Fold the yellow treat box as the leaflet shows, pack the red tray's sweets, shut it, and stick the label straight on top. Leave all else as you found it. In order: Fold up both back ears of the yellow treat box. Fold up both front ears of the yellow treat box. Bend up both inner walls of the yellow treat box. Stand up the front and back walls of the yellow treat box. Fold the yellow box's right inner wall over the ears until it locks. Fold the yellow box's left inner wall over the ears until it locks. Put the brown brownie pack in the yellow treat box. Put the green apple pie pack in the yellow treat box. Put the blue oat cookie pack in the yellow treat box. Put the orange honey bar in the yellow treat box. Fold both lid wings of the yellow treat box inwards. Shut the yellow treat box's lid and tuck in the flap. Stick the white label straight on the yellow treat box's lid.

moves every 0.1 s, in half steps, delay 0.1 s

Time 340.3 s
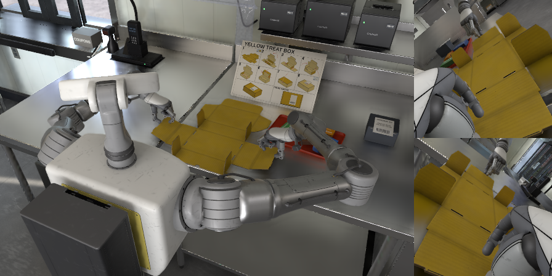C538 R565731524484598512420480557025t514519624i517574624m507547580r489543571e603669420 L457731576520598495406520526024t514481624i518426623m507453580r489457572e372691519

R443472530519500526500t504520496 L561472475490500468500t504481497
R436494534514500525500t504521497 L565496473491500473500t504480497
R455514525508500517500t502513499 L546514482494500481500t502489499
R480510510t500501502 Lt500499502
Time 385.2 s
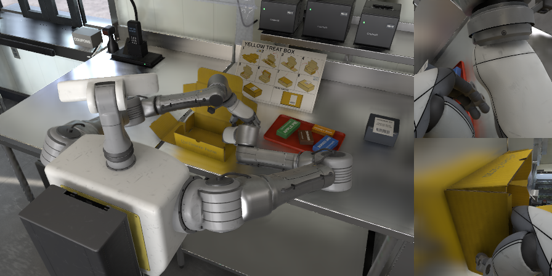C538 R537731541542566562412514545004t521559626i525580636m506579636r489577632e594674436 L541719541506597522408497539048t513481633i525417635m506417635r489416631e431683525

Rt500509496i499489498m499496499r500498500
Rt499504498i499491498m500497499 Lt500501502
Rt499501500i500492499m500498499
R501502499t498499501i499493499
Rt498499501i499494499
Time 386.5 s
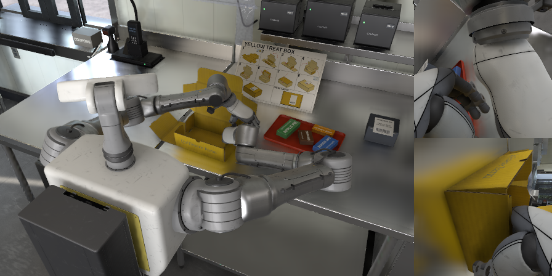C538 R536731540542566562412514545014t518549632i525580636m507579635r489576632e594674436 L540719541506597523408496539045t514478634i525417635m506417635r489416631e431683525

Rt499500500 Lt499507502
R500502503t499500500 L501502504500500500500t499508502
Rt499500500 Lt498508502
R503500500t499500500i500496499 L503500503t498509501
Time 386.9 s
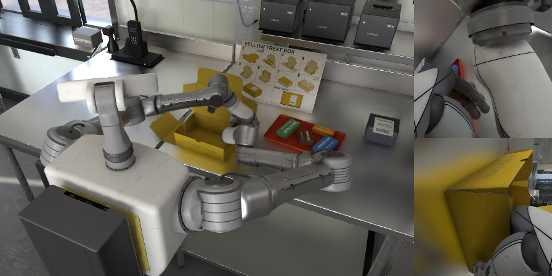C538 R536732541542566562412514545012t518549632i525577635m507578635r489575631e594674437 L540718542503597525408493539048t513482635i525417635m506417635r489417631e432682526

Rt499501500i500498500m500499500r500499500 Lt500499499
Rt499501500i500499500 Lt501496499
Rt499500500 Lt501492499i500502500m500502500r500502500
Rt498493501i500500499r500501500 Lt500497499i500501500m500501500r500504500
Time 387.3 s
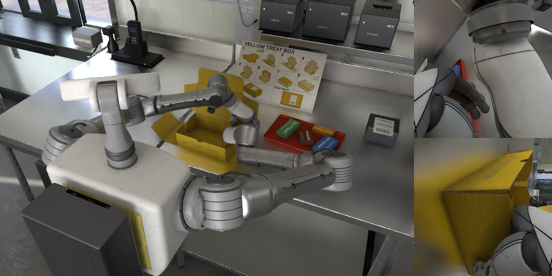C538 R537732541542566562412514545011t518549632i525575635m506577634r489573631e595674436 L540719542506597524408496539049t513482635i525417635m506417635r489417631e431683526

Rt497482502i500501500m500501501r500503500 Lt501490498i500506499m500503499
Rt496477502i500502501r500505500 Lt500498500i500502500m500501500r500501500
Rt497482501 Lt500497500i500502500r500501500
Ri500501500 Lt500496499i500502500m500501500r500504500
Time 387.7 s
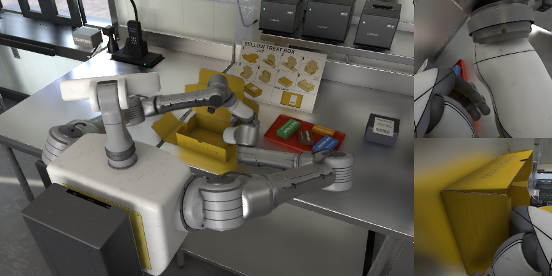C538 R537732541542566562412514545031t515530634i525577635m507578635r489577631e594674436 L540719542506597523408496539040t514476634i525421635m506419635r489420631e431683526

Lt500501500i501500500m500502500r500501500
Li500499500r500499500
L496490498i500499500
L489450502496500498500
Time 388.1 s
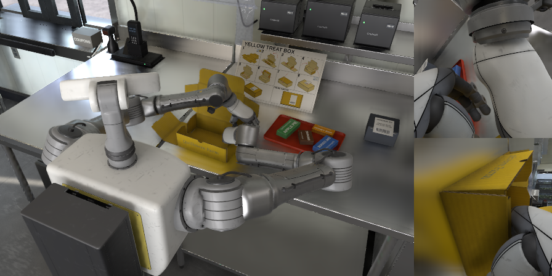C538 R537732541542566562412514545037t514524634i525577635m507578635r489578631e594674436 L540719542506597523408496539039t514476634i525421635m506421635r489421631e431683526

L473414511492498497500t500501500
L442418523490498495500
L413450533490500495500
L393480540492500497500
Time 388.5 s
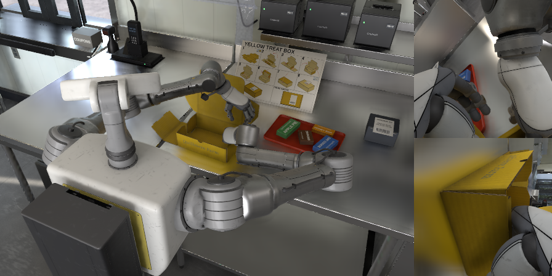C538 R537732541542566562412514545037t514524634i525577635m507578635r489578631e594674436 L533706545508598519408500538040t514477634i525421635m506421635r489420631e426678528

R494494497497500503500 L388500543492500500500
R488472487488504511500 L388508543492500500500
R481450476481506517500 L389510541492500500500
R477438472475508520500 L386510541492500500500
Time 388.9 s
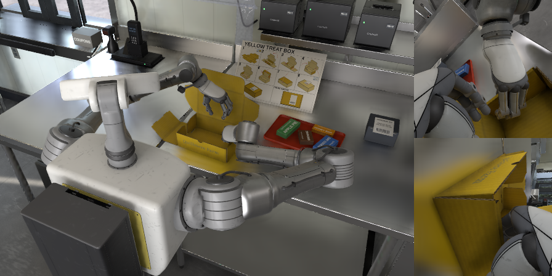C538 R535729539540571558412512546037t514524634i525577635m507578635r489578631e595672436 L511705553510599513408504538040t514478634i525421635m506421635r489420631e407679530

R477442475472508523500 L386508541492500500500
R480448481472508523500 L388506543492500500500
R481456488472508523500 L389506544490502498500
R472466499471508521500 L390504546489502494500e437494487
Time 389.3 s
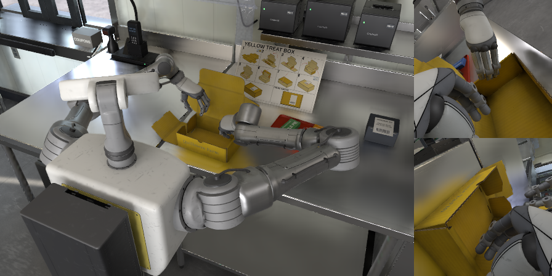C538 R531719534530586541413507549037t514524634i525577635m507578635r489578631e596656438 L488707562511599508408507538040t514478634i525421635m506421635r489420631e390679528

R460476512471508521500 L390504546488502492500e443490487
R446492530471508521500 L389502547488502492500e454494488
R441512540471508518500 L392502547486502491500e467496490
R450542537471506518500 L393512546485502489500
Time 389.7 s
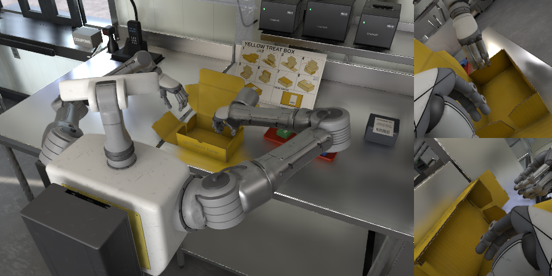C538 R521716538518596521415504552037t514524634i525577635m507578635r489578631e590646446 L466707571517599499409516539040t514478634i525421635m506421635r489420631e376678525

R466568528474506519500 L402528543485502487500
R482590519474506519500e458564543 L426562532485502484500
R490590512478504515500e463568534 L458590516488502481500
R496566504487502509500e475548520 L490610501488502481500
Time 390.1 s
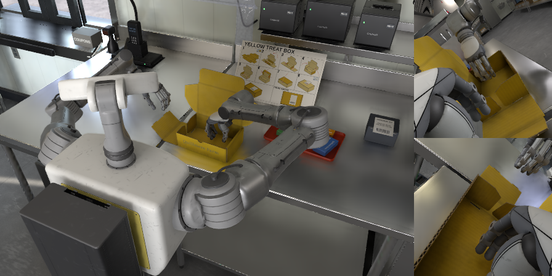C538 R514731543506600501416505555037t514524634i525577635m507578635r489578631e580652458 L448716579528595488413531538040t514478634i525421635m506421635r489420631e372681522

R500538500 L509602492492500483500
R502522496 L513562488
R503526494 L506520492
R505526493i500502501m500502501
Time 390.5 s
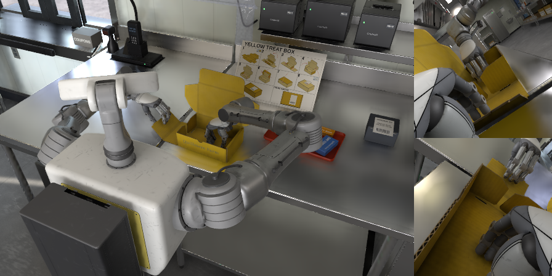C538 R513737544503600498417503555035t514524634i524575634m506576634r489578631e577658461 L449733578538591484416541536040t514478634i525421635m506421635r489420631e376691520

Ri501504502m500503501
Rm500504502
Ri501505502
Ri501506502m500505502
hold
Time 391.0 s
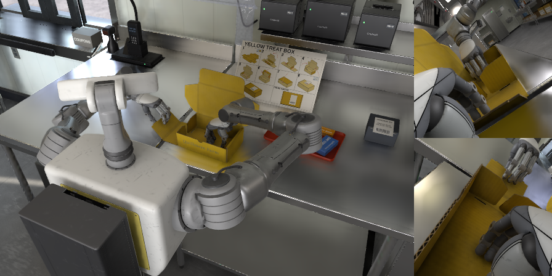C538 R513737544502600499417502555035t514524634i525575634m506575634r489578631e577659460 L449733578537591484416540536040t514478634i525421635m506421635r489420631e376692520

Ri501507502m500506502 L503498500
L506498500
Ri501508502m501506502
Rt500499500m501507502
Ri501509502
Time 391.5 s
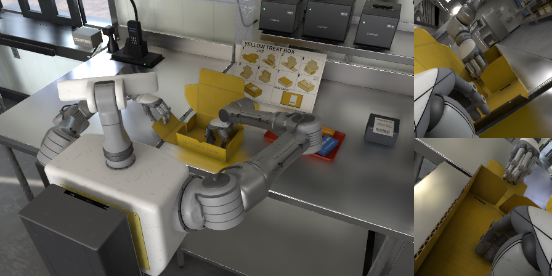C538 R513737544502600499417502555035t514524634i525575635m506576635r489578631e577660460 L450733578537591484416540536040t514478634i525421635m506421635r489420631e376691520

Ri501509502
Ri501509503m500507503 L513498494
Ri501510503 L533498486499502499500
Rm500507503 L549498477
Ri501511502m500507502 L554498476500502500500
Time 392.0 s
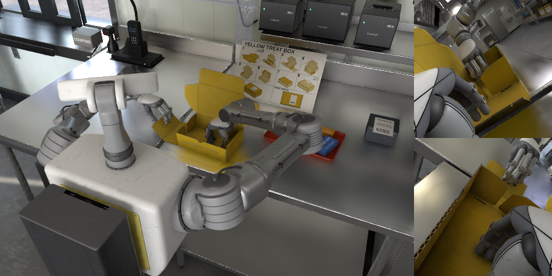C538 R513737544501600499417502555036t514524634i525575635m507577635r489578631e577659460 L453732577537591484416541537040t514478634i525421635m506421635r489420631e377692520

L548490478501502504500
Ri501511502 L538478482503500506500
Ri501512502 L533466483504500510500e501480510
L531462483506500513500
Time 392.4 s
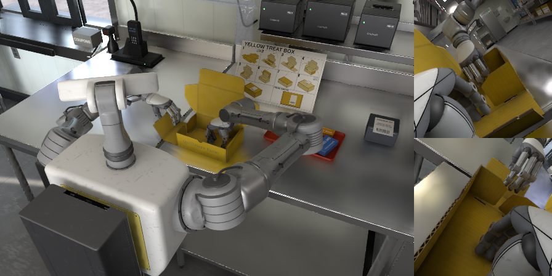C538 R514737544501600499417501555037t514524634i525576636m507578636r489578631e577660460 L462730573535592484416539538041t514479634i525421635m506421635r489420631e379693520

Ri501513501 L539454481510500520500
L549448474513500529500t500497500
L561446469513500532500
Ri501514502 L568450465513500529500t501495500
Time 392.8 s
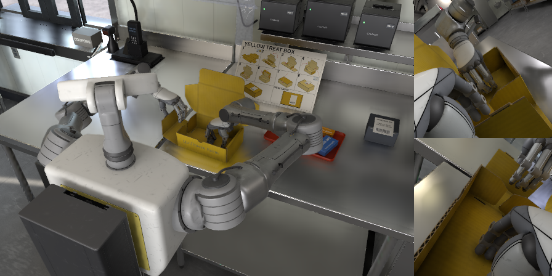C538 R514737544501600499417502555037t514524634i525576635m506578635r489578631e577660460 L469722569521597490411523540043t513481634i525421635m506421635r489420631e379687523

Rm500505502 L574462462512500525500
L577474460510500520500
Ri501514501 L571488462506500513500t501496499
Rm500504502 L560496467503500506500
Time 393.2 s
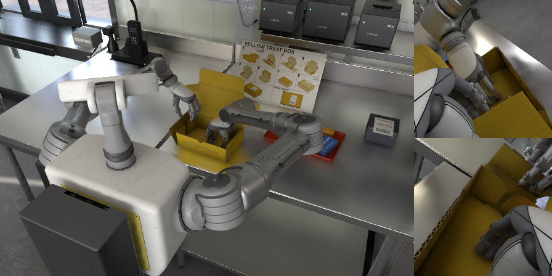C538 R514737544501600499417501555038t514524634i525576635m506579635r489578631e577660460 L483714562503600499409503541041t514478634i525421635m506421635r489420631e389680528

L541500479
Rm500503502
Ri501514502
hold
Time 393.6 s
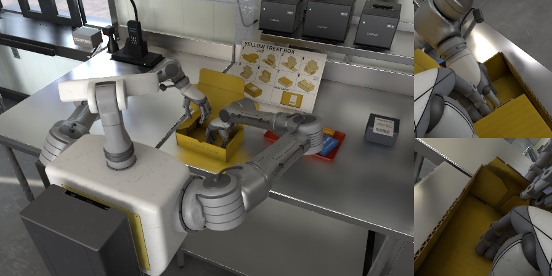C538 R514737544501600499416501555038t514524634i525577635m506579635r489578631e577660460 L491713557500600500409500541039t514476634i525421635m506421635r489420631e395679529

Ri501515502m500503502 Lt500499500
Rm500502502
hold
L499504501t500500501
hold
Rm500501502
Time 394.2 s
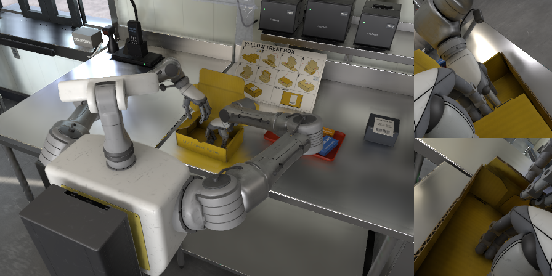C538 R514737544501600499416501555038t514523634i525577635m506579635r489578631e577660460 L491713557500600500409500541039t514476634i525421635m506421635r489420631e395680529

Ri501516502 L499502501
Lt500500499
Rm500500502 L497492503t500502499i500499500m500499500r500499500
L491454505t499506499i500495500m500495500r500496500e498470507
